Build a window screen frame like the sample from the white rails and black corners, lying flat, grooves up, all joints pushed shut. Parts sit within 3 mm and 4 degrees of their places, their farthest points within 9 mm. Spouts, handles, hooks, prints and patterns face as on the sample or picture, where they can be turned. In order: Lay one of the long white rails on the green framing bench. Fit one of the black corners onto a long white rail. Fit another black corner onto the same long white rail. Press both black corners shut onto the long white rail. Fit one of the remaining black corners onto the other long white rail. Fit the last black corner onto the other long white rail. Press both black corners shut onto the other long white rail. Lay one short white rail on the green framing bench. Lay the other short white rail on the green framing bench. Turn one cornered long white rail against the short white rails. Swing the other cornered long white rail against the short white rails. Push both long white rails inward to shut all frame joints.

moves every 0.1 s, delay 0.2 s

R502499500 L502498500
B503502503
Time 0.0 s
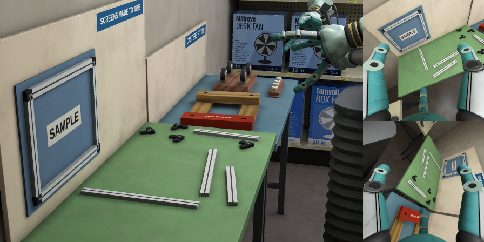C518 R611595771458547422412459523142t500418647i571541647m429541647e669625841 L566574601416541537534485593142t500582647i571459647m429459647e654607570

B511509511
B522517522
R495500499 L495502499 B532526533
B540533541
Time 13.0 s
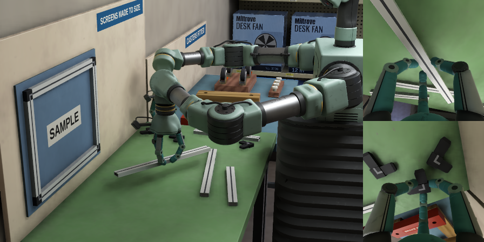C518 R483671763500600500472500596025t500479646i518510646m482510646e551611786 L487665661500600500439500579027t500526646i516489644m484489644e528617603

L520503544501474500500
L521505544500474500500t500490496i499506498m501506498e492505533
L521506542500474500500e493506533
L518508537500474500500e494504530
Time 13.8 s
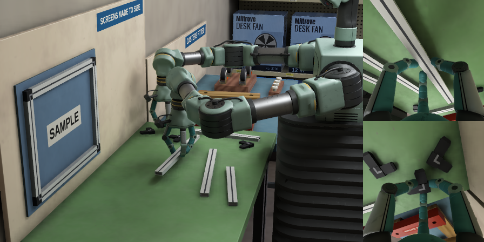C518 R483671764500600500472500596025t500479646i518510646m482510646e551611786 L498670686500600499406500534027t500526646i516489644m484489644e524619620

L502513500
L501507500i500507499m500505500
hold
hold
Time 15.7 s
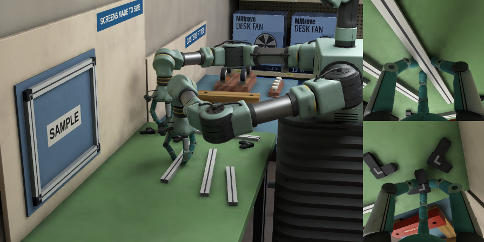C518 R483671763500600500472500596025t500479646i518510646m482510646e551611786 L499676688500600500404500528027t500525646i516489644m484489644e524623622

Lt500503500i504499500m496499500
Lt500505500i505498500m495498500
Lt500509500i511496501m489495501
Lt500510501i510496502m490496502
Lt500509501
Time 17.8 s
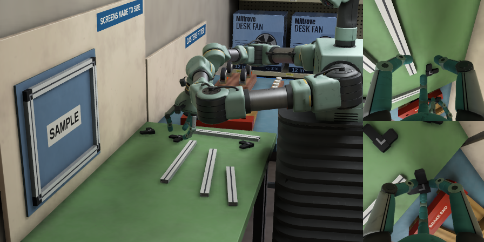C518 R512663771467594508509495599025t500479646i518510646m482510646e579617817 L498662719472594520404473490051t500534647i529483647m471483647e522614637

R543490510496516499500t500508496i492495496m507494496 L499513544508486496500e507510541
R534492508496516499500 L500516535507486496500e507509534
R522494504 L500513521505490497500e505506522
R511496501498506500500
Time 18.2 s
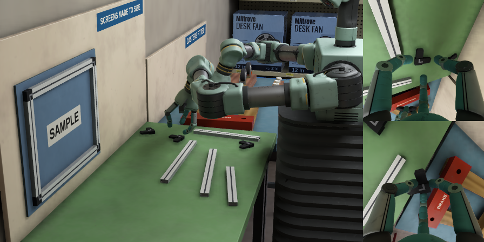C518 R527659775468594510527499596025t500479646i518510646m482510646e590615823 L497664736471592524407478473051t500534647i529483647m471483647e523616651

hold
R502498499500501500500 L501500499501499500500
R501499499
hold
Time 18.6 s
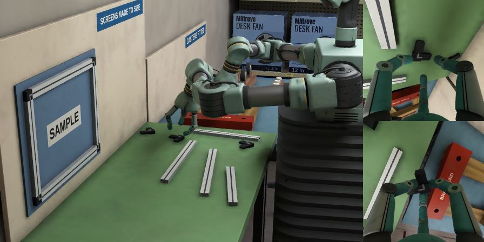C518 R533658777469594510537502593025t500479646i517510646m482510646e593615825 L497668741471592526409481464051t500534647i529483647m471483647e524617656

hold
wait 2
R500498498 L500499497
hold
Rt500508497i493494496m508495496
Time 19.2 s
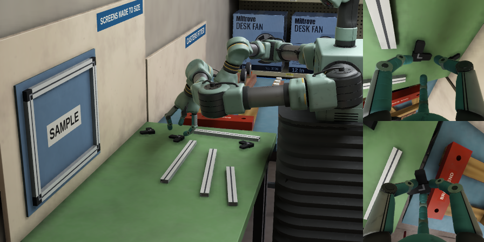C518 R533658777469594511537502593025t500479646i517510646m482510646e593615825 L497668741471592526409482463051t500534647i529483647m471483647e524617656

hold
hold
L500502499495500494500
L500507500490500489500
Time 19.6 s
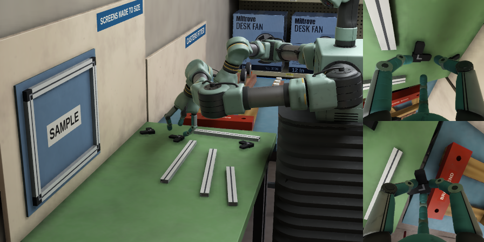C518 R533658776469594511537502593025t500479646i518510646m482510645e593615825 L496668741471592526409482463051t500534647i529483647m471483647e524617656

L499512500486500484500
L499515501484500482500
L499515500484500482500
L500513500485500484500
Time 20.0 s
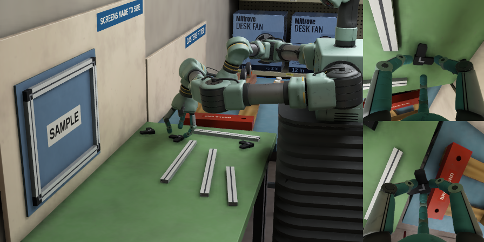C518 R533658776469594511537502593025t500479646i518510646m482510645e593615825 L496671741482597516407489465051t500534647i529483647m471483647e525615662

L501510499490500488500
L502506499
hold
hold
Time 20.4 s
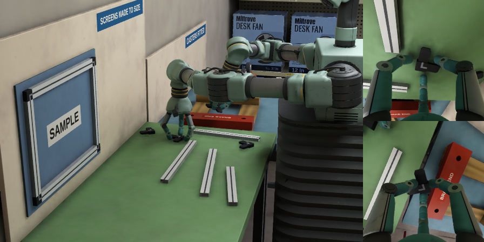C518 R533658777469594511537502593025t500479646i518510646m482510645e593615825 L496676741499600501406499466051t500534647i529483647m471483647e532612678

hold
Lt500496500i497502500m504501500
Lt500488500i490506500m511505500
Lt500488500i490506500
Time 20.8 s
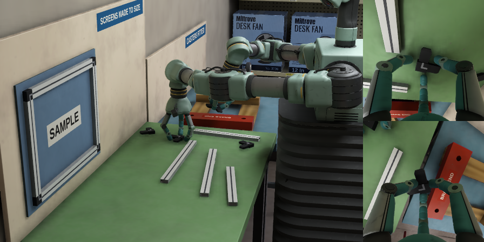C518 R533658776469594511537502593025t500479646i518510646m482510645e593615825 L496676741500600500406500466051t500533647i529483647m470484647e533612680

Lt500489500i490506500m511506500
Li495503500m505503500
Lt500499500i499500500m504503500
Lt500496498i495503498m504503498
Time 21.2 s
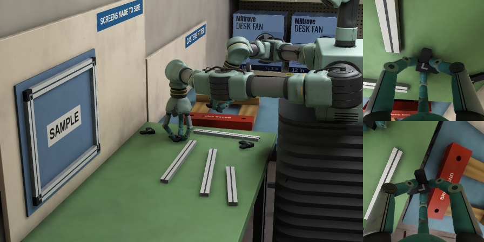C518 R533658776469594511537502593025t500479646i518510646m482510645e593615825 L496676741500600500406500466028t500521647i519489647m481489647e533612680

Lt500493496i491505495m508505495
L501500498t500490495i488507494m511506494
L501496498t500491496
L501491498i490507495
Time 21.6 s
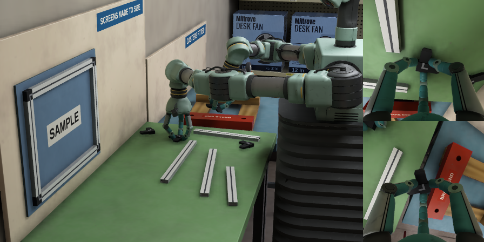C518 R533658777469594511537502593025t500479646i518510646m482510645e593615825 L496676741500600500406500466026t500520646i518489646m482489646e533612680

L501484498
L501480498
L502483498
hold
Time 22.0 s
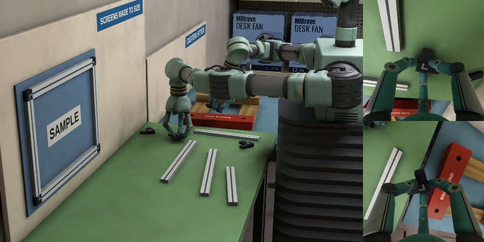C518 R533658776469594511537502593025t500479646i518510646m482510645e593615825 L496674741500600500406500466025t500520646i518489646m482489646e533611680

hold
hold
hold
hold
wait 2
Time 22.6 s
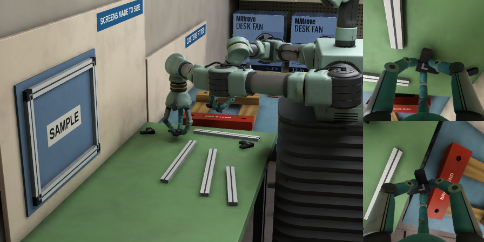C518 R533658776469594511537502593025t500479646i518510646m482510645e593615825 L496671741500600500406500466025t500520646i518489646m482489646e532609680

L503499498
hold
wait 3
R499499495499503500500 L500494487502506504500
R497499491498505501500 L499489476505511507500
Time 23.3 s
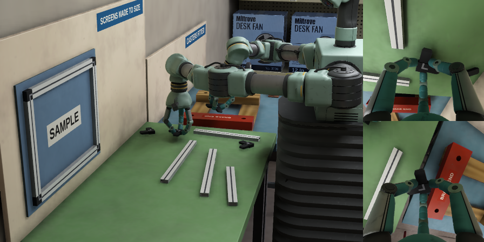C518 R533658776469594511537502593025t500479646i518510646m482510645e593615825 L497671741500600500406500466025t500520646i518489646m482489646e532609679

R494501486497507501500 L497485461506516510500
R492502482497508501500 L496486450507519511500
R491504480496509501500 L496488444506520513500
R491504480496509502500 L496490441505521514500
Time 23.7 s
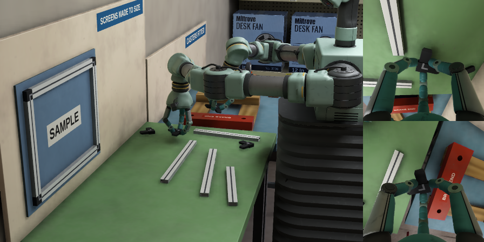C518 R532658775469594510541504591025t500479646i518510646m482510645e591616824 L496669736494600504403495474025t500520646i518489646m482489646e527608668

R490505479495509502500 L496491440503521515500e493503424
R490505480495509502500e482505487 L496492440501521515500
R489505479494509502500e483505488 L495493440499520515500
R490506479494509502500e484504489 L495495440497520515500
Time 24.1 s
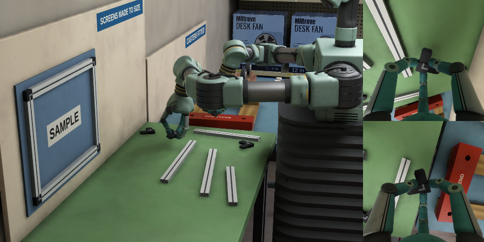C518 R528660769468594509549508587025t500479646i518510646m482510645e585618820 L493665718481597512402481496025t500520646i518489646m482489646e521608642

R490506479494509502500e484503488 L494496440494519512500
R490505479495509502500e484503488 L494497440492519509500
R490506480495509501500e483503486 L494498440490519506500i490508495
R490506480495509501500e484500488 L493499441489519504500
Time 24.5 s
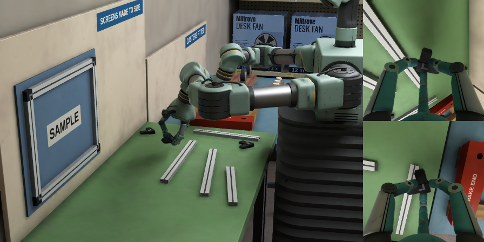C518 R525662762467594506557515580025t500479646i518510646m482510645e580619817 L491664699469594516408466518025t500520646i518489646m482489646e522607620

R489507480495509499500 L493500441488519501500
R489507479495509496500 L493502441487519497500
R489507479495509492500 L492502441487519494500
R489507480495509490500 L492504441487519491500
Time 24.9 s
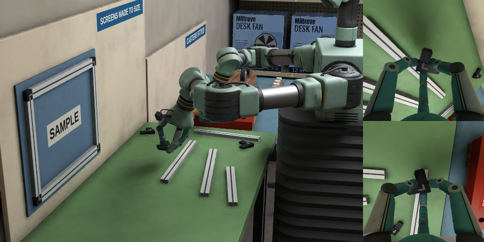C518 R521665756467594504565519573025t500479646i518510646m482510645e575619813 L488664680466593512416464541025t500520646i518490646m482489646e526604605

R489506480495510489500 L492504441488520489500
R489507480496510488500 L492506441490520488500
R489507480497510488500 L492506442492521487500
R488508480497510488500 L492508442493521487500
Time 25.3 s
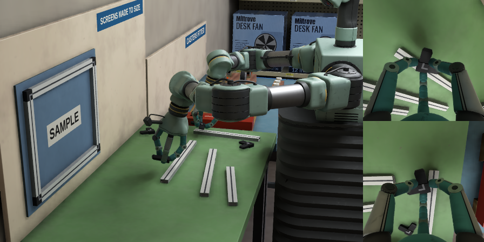C518 R517668749477597502574517565025t500479646i518510646m482510645e568621807 L485665661476597505425478562025t500520646i518490646m482489646e530600595

R490507482498510487500 L493510448495521487500
R491507485499510487500 L494513457497521487500
R495508491500507490500 L496516471498517490500
R498512495 L499517485
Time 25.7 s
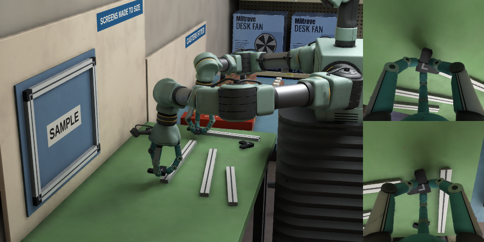C518 R514671743491600500583508556025t500479646i518510646m482510645e561622799 L483668643491600501439494579025t500520646i518490646m482489646e534598589

R500513499500502498500 L501515495
R502513500 L501512500m509507496
R501508501 L501507501
hold
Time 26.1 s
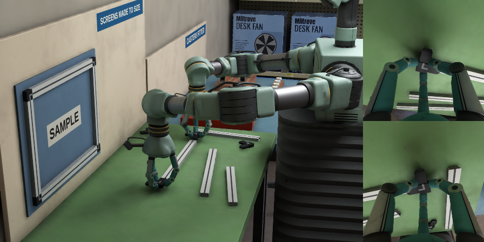C518 R512674740500600500586500551025t500479646i518510646m482510645e558623794 L482674635500600500451500587025t500520646i518490646m482489646e534600589

hold
L501499500
hold
hold
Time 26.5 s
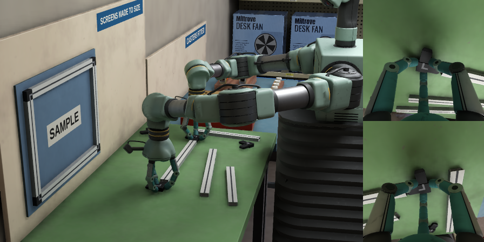C518 R512676740499600500587500550025t500479646i518510646m482510645e558624794 L482676635500600500451500587025t500520646i518490646m482490646e534601589

hold
hold
L501499502
hold
L501499503
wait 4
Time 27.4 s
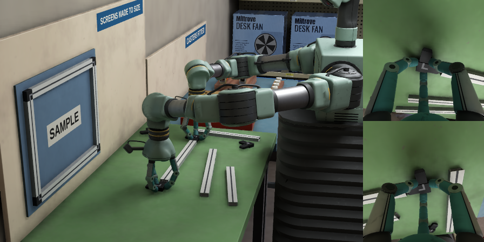C518 R512676740499600500587500550025t500479646i518510646m482510645e558624794 L482676636500600500451500587025t500520646i518490646m482490646e533601590

R501500500 L501499503
R500501499500501500500 L502499505500501500500
R500501498 L502500507
R499501496 L503500507
R499501494500497500500 L503500507500504500500
R499501493500494500500 L503500507500506500500
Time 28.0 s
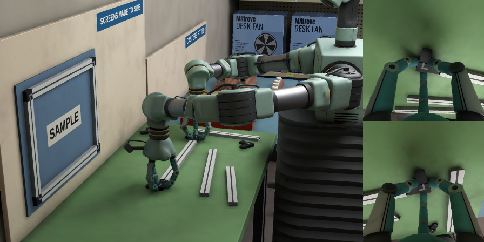C518 R512676740499600500587500549025t500479646i518510646m482510645e558624793 L482676637500600500451500587025t500520646i518490646m482490646e533601590

R499501493500501500500 L503500506500499500500
R500501494500510500500 L503499506500490500500
R500501494499519500500e496502493 L503499507500481500500
R500501494499522500500i490495496m505492497e497503494 L503500508501478500500
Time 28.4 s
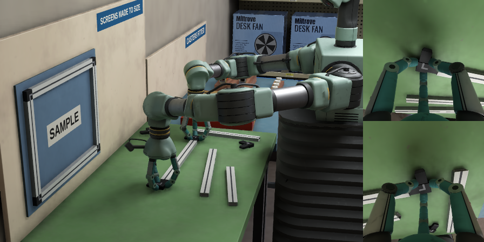C518 R511676739499600501586500552025t500480645i518511646m483511645e557624792 L482676638499600500454500589025t500520646i518490646m482489646e533601591

R499501493499521500500e496502493 L503500508501479500500
R500501492499516500500e496500494 L503500509501484500500i486506494m504510496
R500501492499503500500i488497496m503491497e495496494 L504500509501497499500i484504494m502512497
R500501492499490500500e495493495 L504500509501509499500
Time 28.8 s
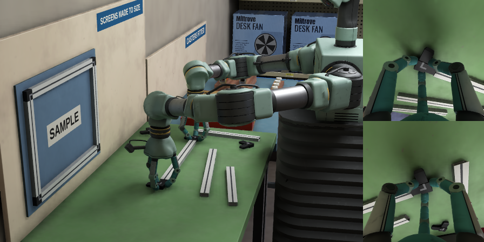C518 R511676738500600501595500532026t500480645i521510646m484513645e556624791 L482676639499600499437500577026t500519646i522491647m486486646e532602591

R500501492499480500500 L504500509501519499500
R500501492499476500500 L504500508501523499500
R500501493499477500500 L503500507500523500500
R500501493499480500500 L503500507500520500500t501493497m506510496
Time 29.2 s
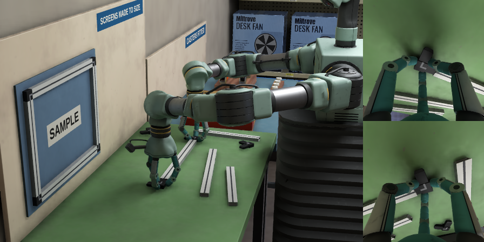C518 R511676736500600501594500535026t500481645i520511646m484513645e555622790 L483676641500600499439500579026t500519646i521490646m484488646e532602592

R500501494499493500500 L503500506500507500500
R500501494499506500500 L503500505501493500500t501493497m508508496
R500501494499515501500 L503500505501484500500
R500501494499517501500 L503500505501482500500
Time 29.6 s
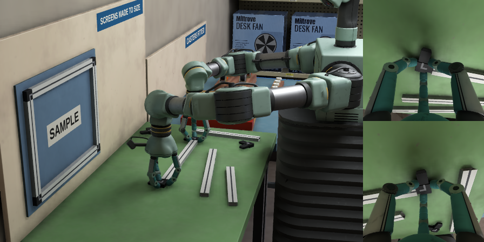C518 R510676735500600501585500553026t500481645i517513645m481511645e554620790 L483676642499600499457501590026t500519646i519488646m482490646e531601593

R501501495499513501500 L503500505501487500500
Rt501504498m506491497
R501501496499503500500 Lt501494498m506511496
hold
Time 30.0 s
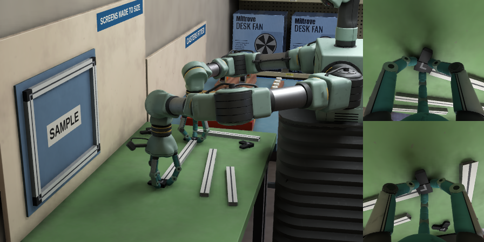C518 R510676735499600501592500539026t500482645i519512645m483513645e554621789 L483676643499600499442500582026t500519646i521489646m483488646e531602593

Lt501494498i484505494
hold
R501501496499502500500t500502499i494498498m502495499 L503500504500498499500t501497498i492503497m503505498
R502501497499505500500t500501500i499500500m501500500 L502500503500495499500t500500499i500501500m501500500
R502501497499509500500t500498500i501501500m499501500 L502500501501492499500t500502500i501499500m499499500
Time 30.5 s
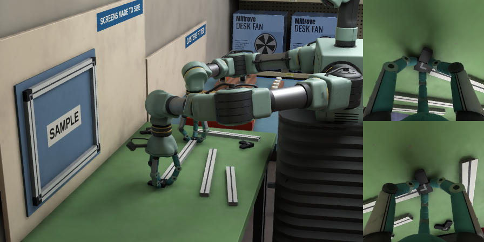C518 R510676735500600501593500536026t500481645i520511645m483513645e554621789 L483676643499600499440500580026t500519646i521489647m484488646e532602593

R503501498499511500500i501501500m498500500 L501500500501490500500t500503500i502499500m497499500
R502501496499510500500 L502500502501491500500t500504501i502498500m496500500
R501500492t500499500m498499500 L503500507t500503500
R499500487m498499500 L505500512m497500500
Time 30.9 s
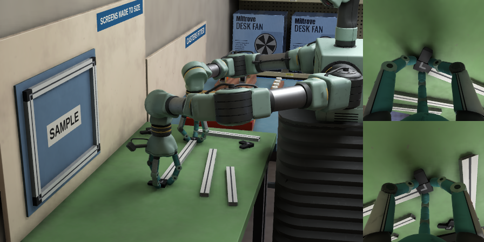C518 R510676734500600500596500529029t500480645i522511645m483515645e554622789 L483676643500600500435500576030t500521646i524489647m483486646e531602593

R498501483i497502500 L507500517m499500500
R497501482i494501500 L508500519
R497502482i490499499 L508501520i493502499
R497502482499502500500t500499501i492498499m499497501 L507501519500497499500i489504498
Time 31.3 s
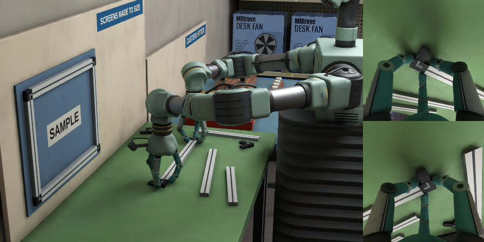C518 R510676732500600501597500523036t500479645i529514647m481514645e553622787 L484676645499600500431500573040t500524646i531485648m479486646e531602594

R497503484499507500500t500503499i487494496m504494498 L506502517501493499500i485506497
R498503485499505501500t500508497i480490493m510491495 L506502516501495499500i482508496
R498502486498497501500t500511495i471486491m515488492 L506501515501503499500i478510495
R498502487498488501500t500512495i464483488m517486490e497505491 L506501515501512499500i473511494
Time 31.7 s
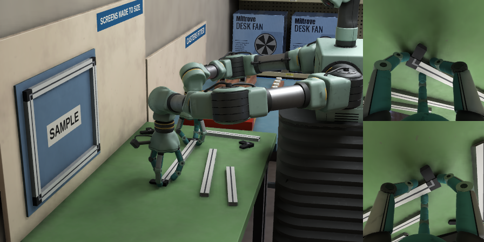C518 R508676727500600502598499521043t500479645i537519648m480515646e551622782 L485676650499600499429500570045t500524646i538481649m479485646e529602597

R497502486497483501500t500513493i460481485m518484488 L506501515501516499500i468514492m501502499
R497502485497488501500t500514493i459479484m519483487 L506501515502511499500i463517491
R497501484497499501500t500512493i461477485m518483488 L506501515502500499500i459522488m501502499
R498501484497506501500t500513493i460475484 L506501515503493499500i455527486
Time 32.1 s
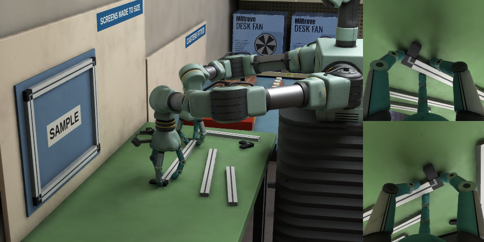C518 R508676726501600503596499526040t500483644i540523647m485515644e550621781 L486676652499600498433501575051t500524646i545474649m479485646e529602599

R498501484497506501500m519482487 L506501515i451530483
R499501485t500513493i457474483 L507501516i447532480
Li445532478m501503500
hold
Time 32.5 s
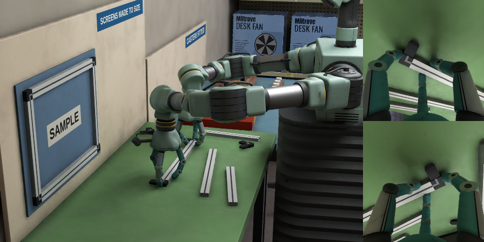C518 R507676725501600503597498523041t500485643i543524647m487517644e549622779 L486676653499600497431501573054t500524646i548473649m480484646e528602599

Li444531478m501503500
Lm500503500
L506501515m500504500
hold
Li443530478
Lm501503499
hold
Li443529478
Lm502503499
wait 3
R501501491t500510495i463480490m515485490 L505501510t500512501i452524483m490497500
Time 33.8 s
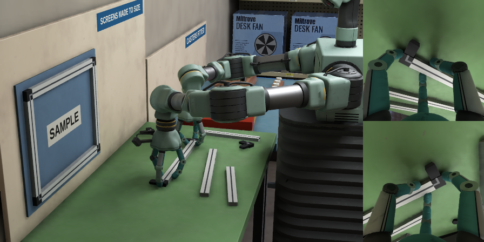C518 R507676725501600503598498522042t500485643i544524647m489518644e549622779 L486676653499600497430501571054t500524646i549474649m479485646e528602599

R502500496t500504498i484492499m505493497 L503500505t500523500i458520486m479492499
R504501503t500499500i500500501m499500500 L501500496t500521500i459519487m475490498
R506501510t500498500i501500500m498500500 L499500489t500513500i462518488m484492500
R507501516t500497500i497498500m496500500 L497499483m490494500
R507500519t500496500i495497501m496501500 L496499480i481511492
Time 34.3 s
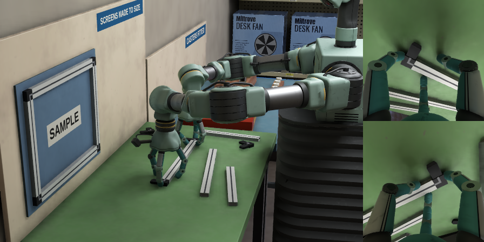C518 R508676725501600503597499523048t500484643i550528648m489520644e549622780 L486676652499600498431501572072t500543646i539476647m463480646e529603599

R507500518t500479502i501502501m480507502 L496499481i493505497m498497500
R506501515t500473503i510507500m475506503 L497499484i504500502m500498501
Ri514510499m478504502 L498499489i522490508m503501501
Rt500489501i513509498m489503501 Li526487507m505502501
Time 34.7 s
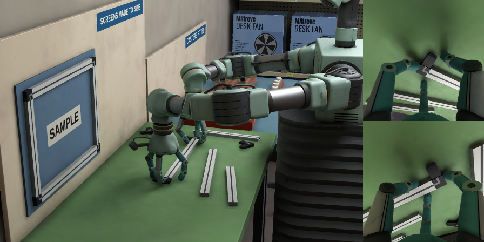C518 R509676730500600501597500524057t500475644i549527647m482522644e552622785 L484676646500600500431500573062t500548647i512490638m453474646e531603595

Ri504503499m489502501 Li521489505m506502501
R502501501t500498500i497498500m489502501 Li512494501m506502500
Ri497498500m491501501 Li507497500m505502500
Ri491494500m495501501 Li505497500m504502500
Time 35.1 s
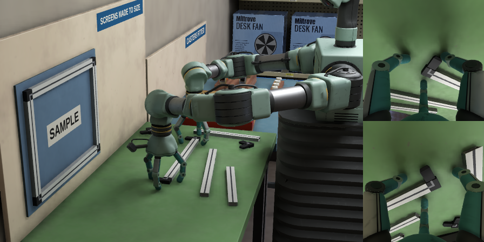C518 R510676732500600500597500524092t500453647i562536646m465523646e553622787 L484676644500600500431500573078t500548647i536479646m456475647e531603593

R501494500t500508500i490494500m505497501 L501493500i504498500
R501481500t500512500i489494500m510494501 L501480500
R499472502500502503500t500512500i489494500 L507471506500498503500t500491500i492504500m507504500
R494469505499506508500t500505500i489494500m504497500 L517469517501494508500t500488500i490506500m510506500
